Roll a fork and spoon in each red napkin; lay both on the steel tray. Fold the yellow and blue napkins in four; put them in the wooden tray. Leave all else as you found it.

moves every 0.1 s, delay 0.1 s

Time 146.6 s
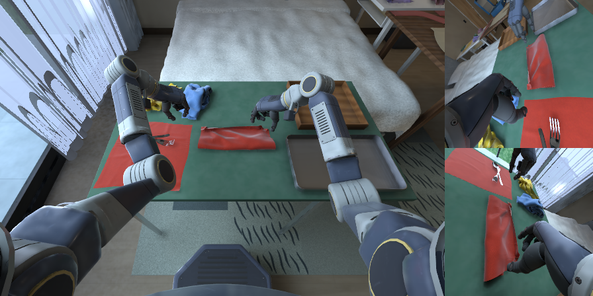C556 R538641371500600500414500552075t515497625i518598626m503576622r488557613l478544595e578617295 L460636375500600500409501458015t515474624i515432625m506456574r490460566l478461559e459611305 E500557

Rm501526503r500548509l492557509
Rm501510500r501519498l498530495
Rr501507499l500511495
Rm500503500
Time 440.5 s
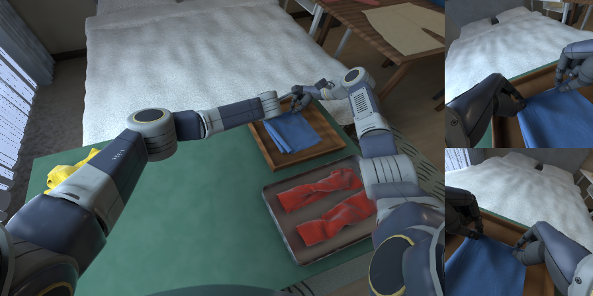C557 R570646389466593485467504594000t515537624i516556625m506544568r490541561l478540554e590602296 L543646379537593510533497406000t517462624i517444626m507455568r490459561l479460555e464587312 E500557

R498500501t500490500i499511500m500500505r500499503l500500504 L499499501t499510500i499491499m500500502r500500502l500500502
R498500501t500497500i500503500r500500502 L499500501t500503500i500499499m500500502r500501503
R498499501 L499500501i500501500r500500502l500500502
R498500501r500500501 L498500501r500500502
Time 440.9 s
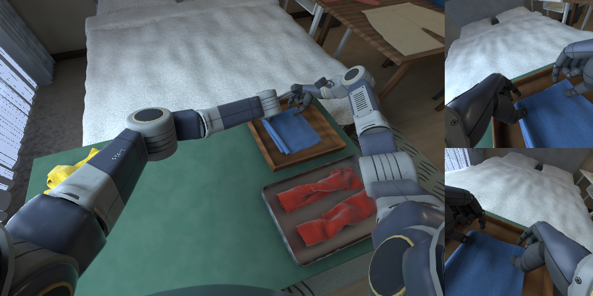C557 R570646390466593485467504594016t515525624i515569625m507543574r490540566l478539559e589601297 L543646380537593510533497406017t515475624i515431625m507456573r490460565l479460558e464587312 E500557

R498500501 L498499501l500500501
L498499501500500500500
L499500500
R499500499
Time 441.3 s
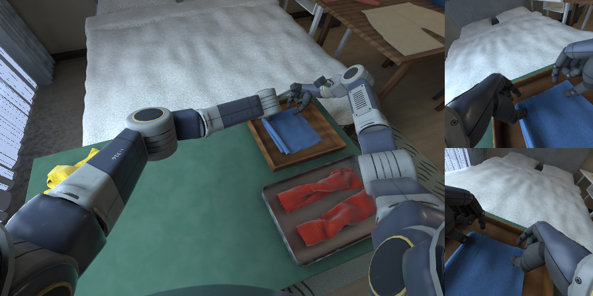C557 R569646390466593484467504594016t515525624i515569626m507543574r490540566l478539559e589601297 L542645381536593510533497406016t515475624i515431625m507457574r490460566l478461559e464587312 E500557

hold
hold
R499495499 L499495499
R499489499 L499489498
R500483498 L498484498
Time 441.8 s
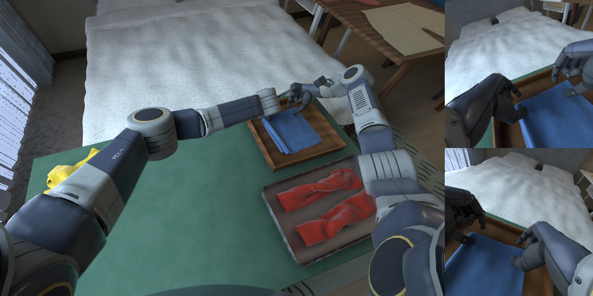C557 R569644390466593485467504594016t515525624i515569626m507543574r490540566l478539559e589600297 L542644381537593510533497406016t515475624i515431625m507457574r490460566l478460559e464586312 E500557

R500480496e509492499 L497481497
R501477491501500500500 L495478492500501501500
R504477484502500500500 L493478487501503502500e486487507
R505480478503500499500 L489481483502504502500
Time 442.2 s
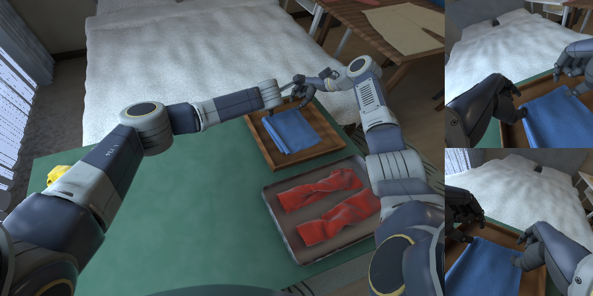C557 R570635388466593486467503594016t515525624i515569626m507543574r490540566l478539559e594600294 L541635379536593510532497405016t515475624i515431625m507457574r490460566l478460559e459582314 E500557

R506482475503500499500 L487483479501504502500
R506483474503500499500 L486484478501504502500
R507483474503500499500 L487485478502505502500
R507483473503500499500 L487485477501505503500
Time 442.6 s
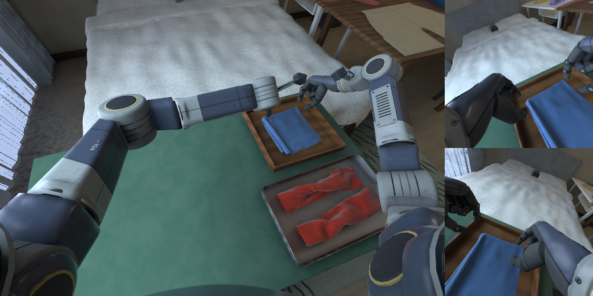C557 R573627378468594491468498595016t515525624i515569626m507543574r490540566l478539559e599606284 L536628370533594510526501404016t515475624i515431625m507457574r490460566l478460559e449581316 E500557

R507483473503500500500 L486485477501505503500
R508483473503500500500 L486485478501504502500e483490502
R508483473503500499500 L486485478502504502500e484489502
R507483473503499499500 L487485477502505503500e484491501
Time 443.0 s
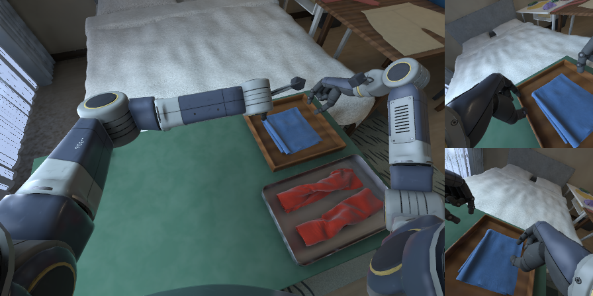C557 R577619367468595496468494595016t515525624i515569626m507543574r490540566l478539559e601610275 L531621361531595510520504402016t515475624i515431625m507457574r490460566l478460559e441579316 E500557

R507483473503499499500 L487485477501505503500e487490501
R507483473503500499500 L487485478501504503500
R506484474503500499500 L486485478501504502500
R505485477503500499500e506499488 L488487480501504502500
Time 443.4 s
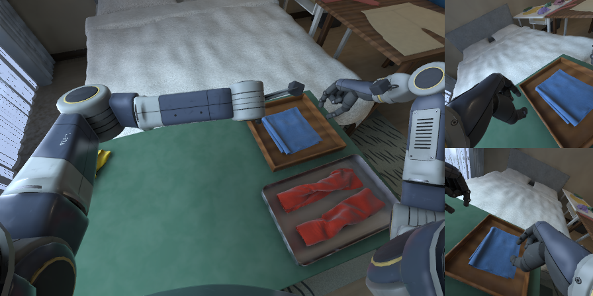C557 R581612356470595501468489594016t515525624i515569626m507543574r490540566l478539559e602612268 L525614351527596510513507401016t515475624i515431625m507457574r490460566l478460559e435576316 E500557

R505487480502500499500 L490489483501504502500
R504491484 L492491486501503502500
R502494488501500500500 L494494490
R501497493 L496498495500501500500
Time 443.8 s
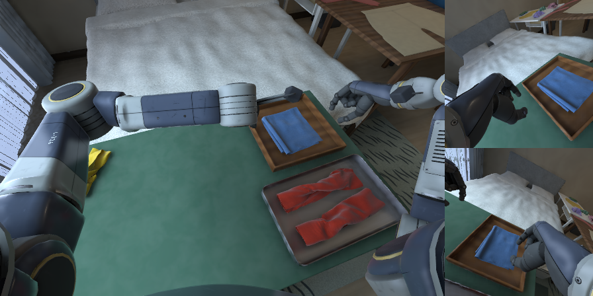C557 R583607348471596503468487594016t515525624i515569626m507543574r490540566l478539559e603613264 L521609345525596511508509401016t515475624i515431625m507457574r490460566l478460559e432574316 E500557

L498500498
hold
R499500500
B499500501
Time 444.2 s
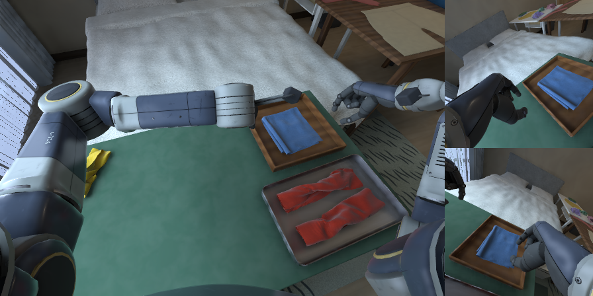C557 R584606347471596504468486594016t515525624i515569626m507543574r490540566l478539559e604613264 L521609344525596510507509401016t515475624i515431625m507457574r490460566l478460559e431574316 E500557

B492502508
B479506521
B465509536
B453512547
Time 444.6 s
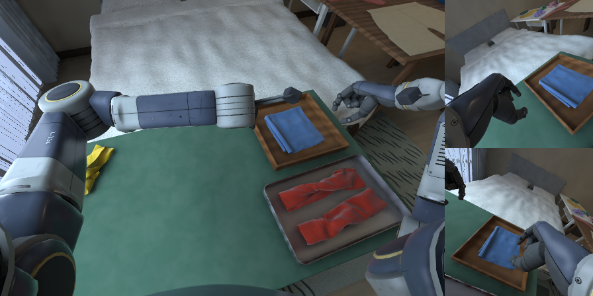C557 R583607347470595504468487594016t515525624i515569626m507543574r490540566l478539559e600613262 L520609343525596510507508401016t515475624i515431625m507457574r490460566l478460559e426574311 E500557

B445514553
B442515555
B445513556
B451512551
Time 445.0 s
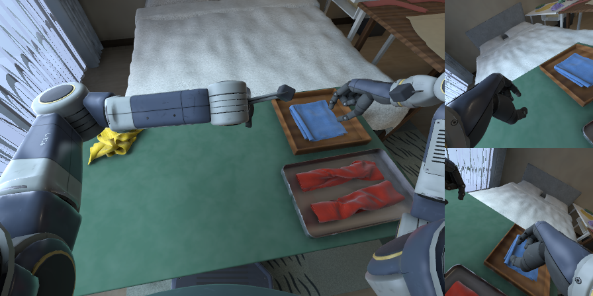C555 R581604352472596505468486593016t515525624i515569626m507543574r490540566l478539559e602611273 L519607349526596511507510401016t515475624i515431625m507457574r490460566l478460559e427574318 E500557

B462509540
L511506509499500502500 B475505526
B489502512
hold
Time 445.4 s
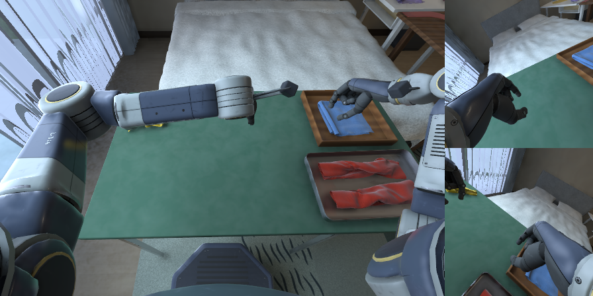C555 R583606355471596504468486594016t515525624i515569626m507543574r490540566l478539559e604611276 L521608352525596511507509401016t515475624i515431625m507457574r490460566l478460559e431574324 E500557

hold
hold
hold
hold
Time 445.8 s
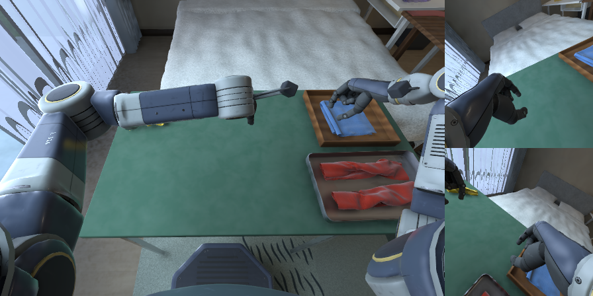C556 R583606354471596504468487594016t515525624i515569626m507543574r490540566l478539559e604611274 L521608351525596510507509401016t515475624i515431625m507457574r490460566l478460559e431574322 E500557

hold
hold
hold
R499500502 L499500502
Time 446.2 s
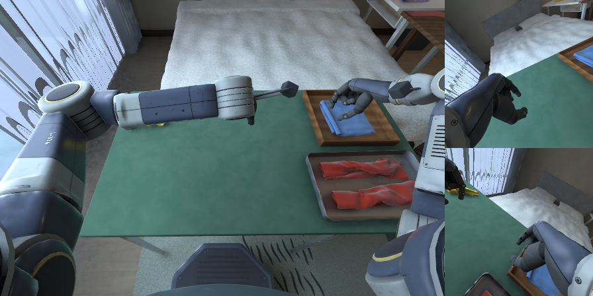C555 R583606354471596504468486594016t515525624i515569626m507543574r490540566l478539559e604611275 L521608351525596511507509401016t515475624i515431625m507457574r490460566l478460559e431574323 E500557

R499493501e500496490 L499493502e501488501
R500484501e500487490 L499485501e502479501
R500478502e501481491 L500479501e502474501
R499478502e501481491 L500479501e503474502
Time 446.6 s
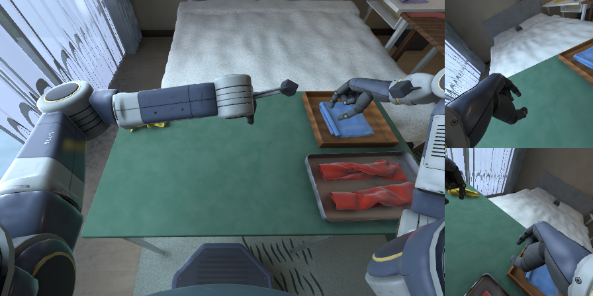C555 R583605354471596504468486594016t515525624i515569626m507543574r490540566l478539559e604610275 L520608351525596511507509401016t515475624i515431625m507457574r490460566l478460559e431573323 E500557

R499481502e500483490 L500482502e503475501
R499488502e499488489 L500488502e502480501
hold
hold
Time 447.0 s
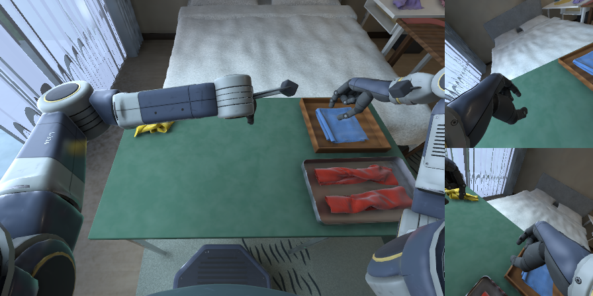C555 R583606354471596504468486594016t515525624i515569626m507543574r490540566l478539559e604611275 L520608351525596511507509401016t515475624i515431625m507457574r490460566l478460559e431574323 E500557

hold
hold
hold
L494502502500503501500
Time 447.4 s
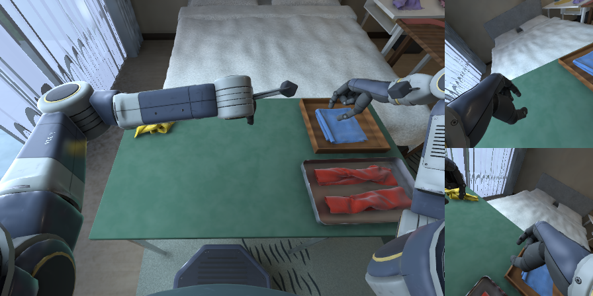C555 R583606354471596504468486594016t515525624i515569626m507543574r490540566l478539559e604611275 L520608351525596511507509401016t515475624i515431625m507457574r490460566l478460559e431574323 E500557

L486503502501506502500
L478505502501508502500
L472507503500511503500e466495489
L466508503500514504500e460492484
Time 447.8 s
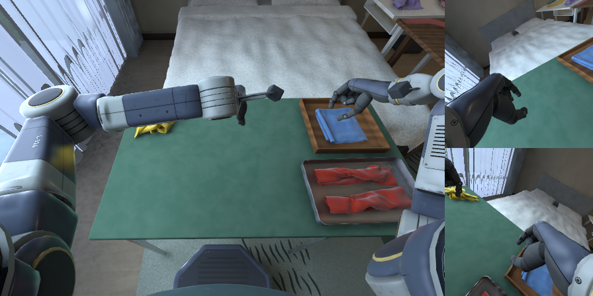C555 R583606354471596504468486594016t515525624i515569626m507543574r490540566l478539559e604611275 L512610351523597509495510401016t515475624i515431625m507457574r490460566l478460559e420574319 E500557

L462508503501516505500
L461508502501516505500
L461508502500516505500
L461509503500517506500e459489468
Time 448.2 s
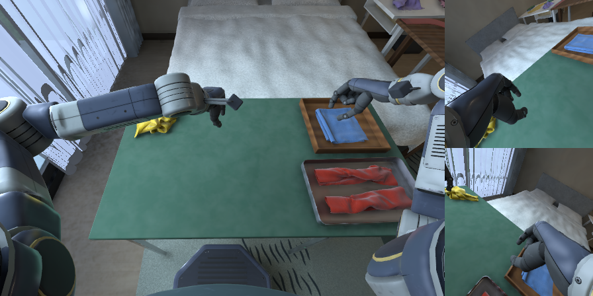C555 R583605354471596504468486594016t515525624i515569626m507543574r490540566l478539559e604611275 L495612351517598506471510405016t515475624i515431625m507457574r490460566l478460559e402574308 E500557

L461508504501517506500e461485466
L461508503501517505500e464485464
L460508503501517505500
L460509503501517505500
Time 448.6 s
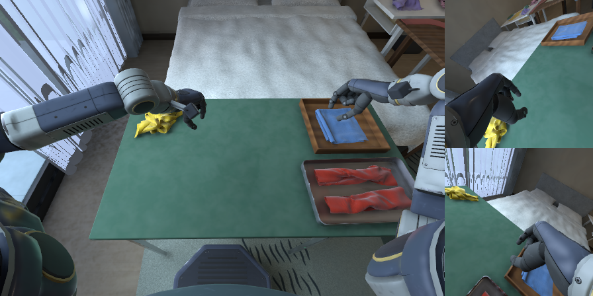C555 R583606354471596504468486594016t515525624i515569626m507543574r490540566l478539559e604611275 L478616351510599504447509416016t515475624i515431625m507457574r490460566l478460559e389569296 E500557

L461509504501516505500
L462509506502516505500
L463510508503516506500e482496468
L464512510505516505500e485501469
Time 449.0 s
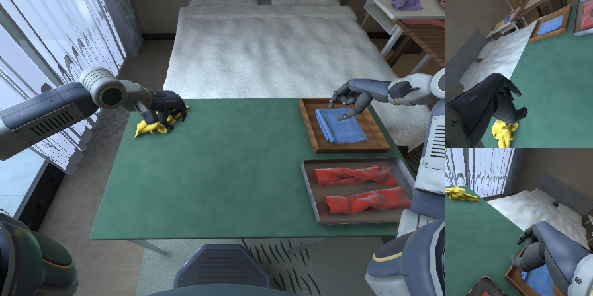C555 R583606354471596504468486594016t515525624i515569626m507543574r490540566l478539559e604611275 L461619353503600506428506431016t515475624i515431625m507457574r490460566l478460559e383569286 E500557

L466513513506516505500
L466513514507516504500
L466513514507516504500
L466514514507516504500
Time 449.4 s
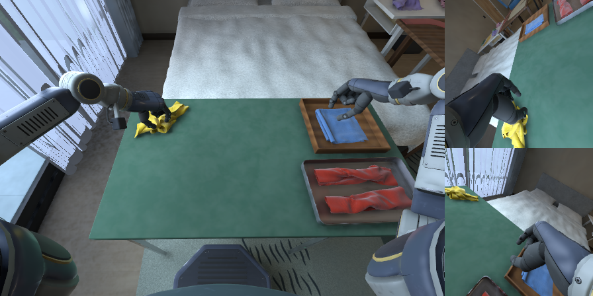C555 R583606354471596504468486594016t515525624i515569626m507543574r490540566l478539559e604611275 L446624357500599515414507450016t515475624i515431625m507457574r490460566l478460559e382576280 E500557

L466514514507516505500e494508479
L466514514508515505500e495507481
L467514514507515504500e496508483
L467514514507516504500e497508485
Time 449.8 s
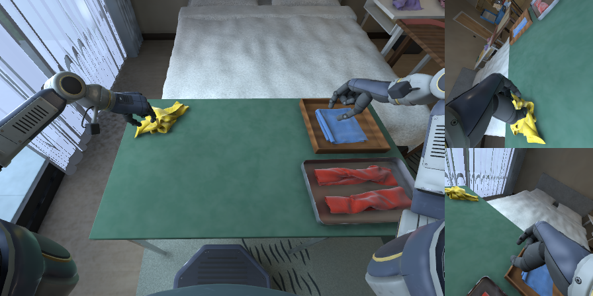C555 R583606354471596504468486594016t515525624i515569626m507543574r490540566l478539559e604611275 L432630362498597525404506472016t515475624i515431625m507457574r490460566l478460559e383582278 E500557

L467513514507516504500e497504488
L469513513506514504500e496502488
L473512511505512504500e496501489
R501501502 L480509510504509503500e495500488
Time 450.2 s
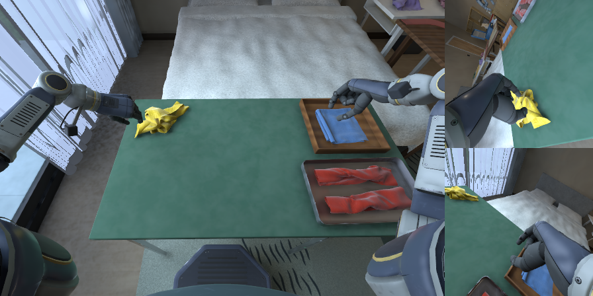C555 R583606354471596504468486594016t515525624i515569626m507543574r490540566l478539559e604611275 L419635367499594534400502493016t515475624i515431625m507457574r490460566l478460559e385584281 E500557

R501501502500500500500 L485506508503506502500
L492504505502503501500
hold
L499502503
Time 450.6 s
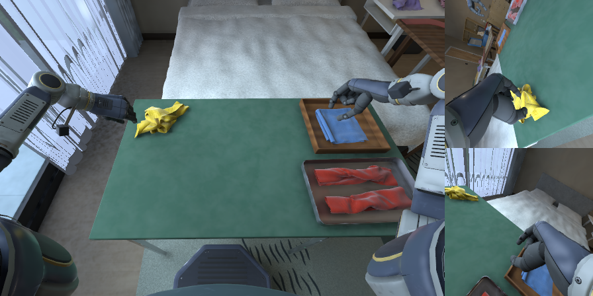C555 R583606354472596504468486594016t515525624i515569626m507543574r490540566l478539559e605611275 L416636368500593538400500499016t515475624i515431625m507457574r490460566l478460559e385585282 E500557

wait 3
L499502504
L499503506
L499503506
L499503505
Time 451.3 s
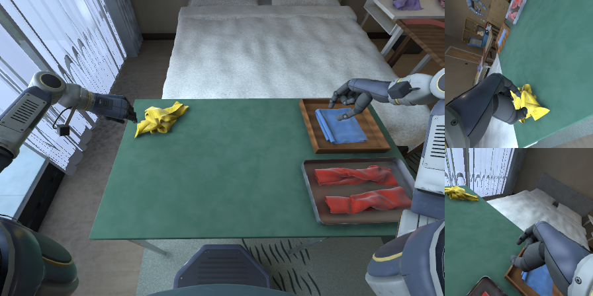C555 R583606354472596504468486594016t515525624i515569626m507543574r490540566l478539559e604611275 L416636369500593538400500499016t515475624i515431625m507457574r490460566l478460559e386585283 E500557

hold
hold
L498505504499501500500t500499500
L498508505499503500500t500495499i501505499m499500499
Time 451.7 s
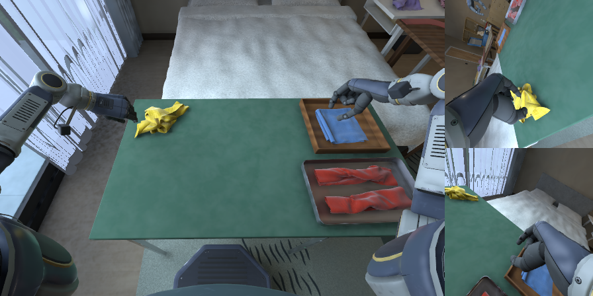C555 R583606354472596504468486594016t515525624i515569626m507543574r490540566l478539559e604611275 L415637369500593537400500499016t515475624i515431625m507457574r490460566l478460559e386585284 E500557

L498511508499504500500t500499500i500501500m499500500
L497515509498504501500t501493499i501507499m500500499r500500499
L496518510498505501500t500502501i500498501m500500501r499500500
L496520511498506500500
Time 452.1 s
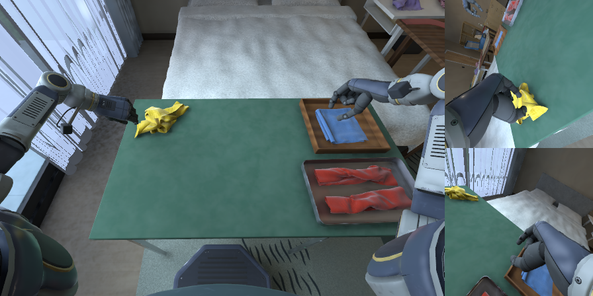C555 R583606354472596504468486594016t515525624i515569626m507543574r490540566l478539559e604611275 L415642371501594535400499506009t516470624i516436625m506457574r490460566l478460559e390586289 E500557

L495521513498507500500r500500501
L495521513497507501500i499499500
L495521513497506501500
L494522513498505501500
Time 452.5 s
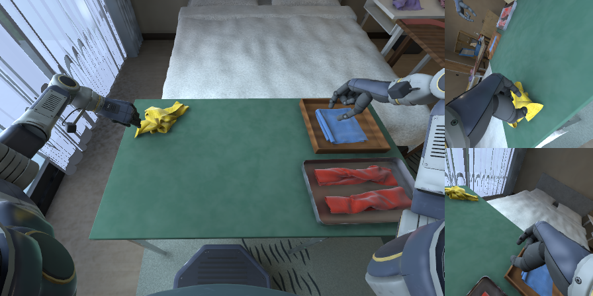C555 R583606354472596504468486594016t515525624i515569626m507543574r490540566l478539559e604611275 L414650375505595531401500516015t515474625i515432625m506457575r490460566l478460559e398587299 E500557

L491524511498503501500
L489525510497501501500
L487525511497499502500
L488522511498499502500
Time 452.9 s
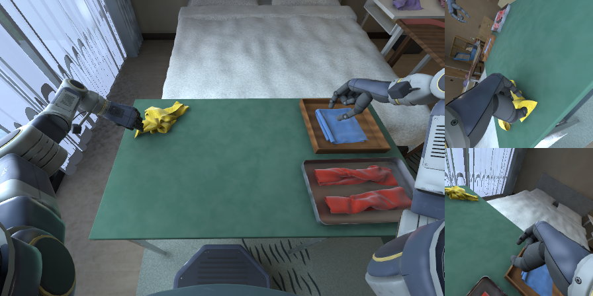C555 R583606354472596504468486594016t515525624i515569626m507543574r490540566l478539559e604611275 L414658376505596529402499521015t515474625i515432625m506457575r490460566l478460559e409587308 E500557

L488519511499499502500
L488516510
L488512510
hold
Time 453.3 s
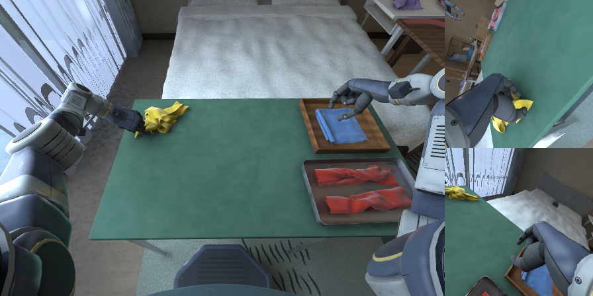C555 R583606354472596504468486594016t515525624i515569626m507543574r490540566l478539559e604611274 L414661376504596529402497521015t515474625i515432625m506457575r490460566l478460559e413588311 E500557

L489508511
hold
L489508511499499501500
hold
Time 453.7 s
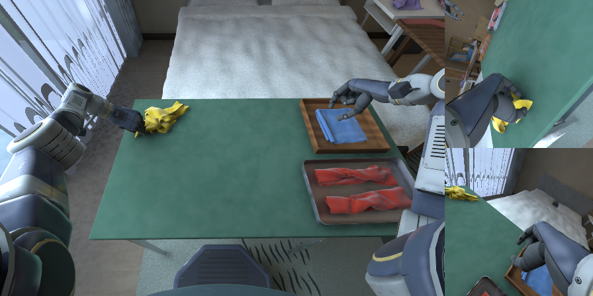C556 R583606354472596504468486594016t515525624i515569626m507543574r490540566l478539559e604611274 L414662376503596529402497521015t515474625i515432625m506457575r490460566l478460559e413588311 E500557

hold
L491508511t500495500i500504500
Lt500494500i500505500
L491509511t500494500i500505500
Lt500495500i501505500
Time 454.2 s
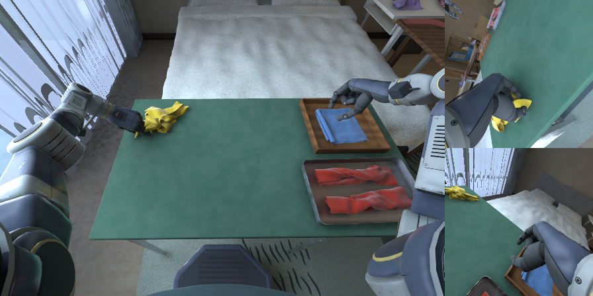C555 R583606354472596504468486594016t515525624i515569626m507543574r490540566l478539559e604611274 L414662376503596529402497521008t515469625i515436626m506457575r490460566l478460559e413588311 E500557

Lt500495500i501505500
L488509510499498500500t500495500i501505500
Lt500495500i500505500
Lt500495500i500505500
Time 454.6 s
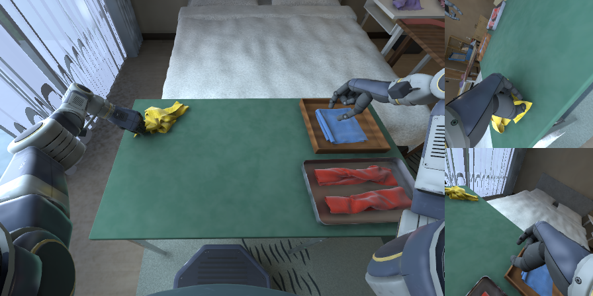C555 R583606354472596504468486594016t515525624i515569626m507543574r490540566l478539559e604611274 L413662376503596529402497521000t515464625i516442626m506457575r490460566l478460559e413588311 E500557

Lt499495500i500505500
Lt500494500i501506500
Lt500494500i501506499
Lt500493499i501507498
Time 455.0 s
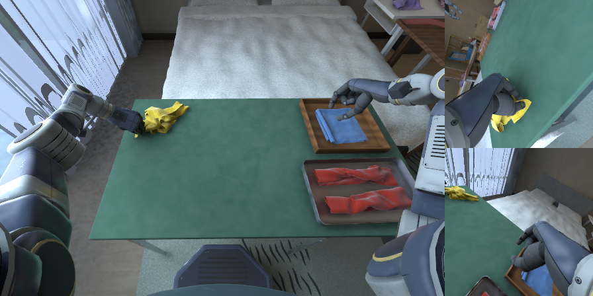C555 R583606354472596504468486594016t515525624i515569626m507543574r490540566l478539559e604611274 L413662376503596529402497521000t515460626i516446626m506457575r490460566l478460559e413588311 E500557

Lt500491497i501509497m500500499r500500499
Lt502480493i504520492m500500497r500500497l501500498
Lt503471488i506529486
Lt503469487i506531485m500500497r500500497l501500497
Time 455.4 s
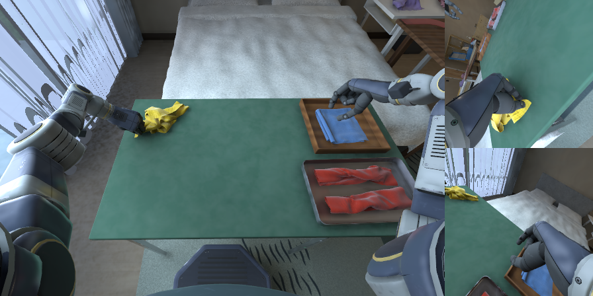C555 R583606354472596504468486594016t515525624i515569626m507543574r490540566l478539559e604611274 L413662376503596529402497521000t515459626i516446626m506457573r490460565l479460558e413588311 E500557

L491507511m500500497r500500497
L491505511m500500497r500500497l500500498
L491503510498499499500m500500497r500500497l500500498
L490500508497497499500m500500497r500500497l500499498
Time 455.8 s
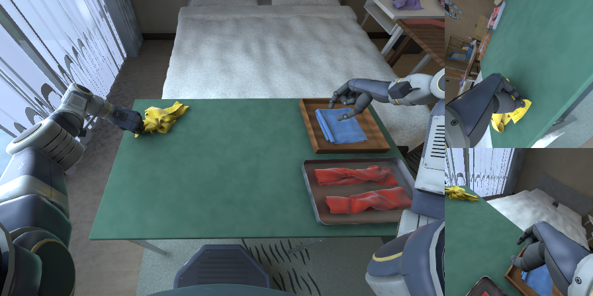C555 R583606354472596504468486594016t515525624i515569626m507543574r490540566l478539559e604611274 L414661376503596529402497521000t515458626i516446626m506457569r490460561l479460555e412588311 E500557

L492497507496497499500m500500497l500499498
L494494505496497499500m500500497r500499497l500499498e463497474
L496492504497497499500m500500497l500499498e461496471
L499491502497497498500
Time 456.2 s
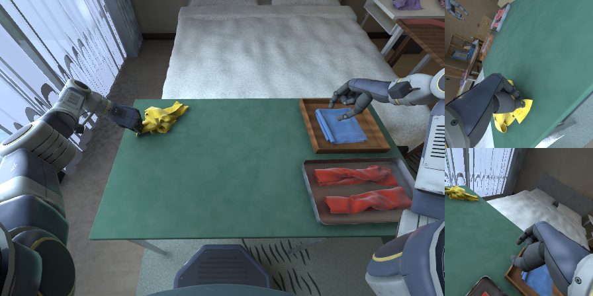C556 R583606354472596504468486594016t515525624i515569626m507543574r490540566l478539559e604611274 L415657375504597525402499519000t515458626i516446626m506456565r490460558l478459552e407586307 E500557

L501489503498497498500m500499498r499499499l500499499
L501490503498498499500
L502491503498499499500m500499499r500498499
L502494503498499499500
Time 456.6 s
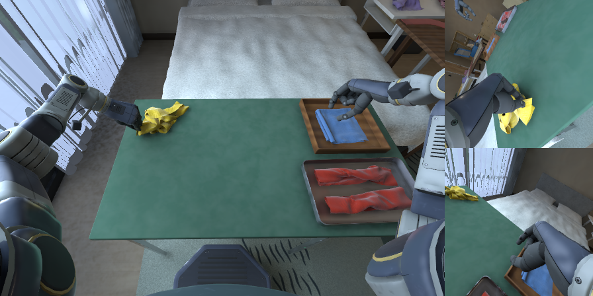C555 R583606354472596504468486594016t515525624i515569626m507543574r490540566l478539559e604611274 L417651374505597523401502516000t515458626i516446626m506456563r490459557l478458551e401585303 E500557

L500497504
hold
hold
hold
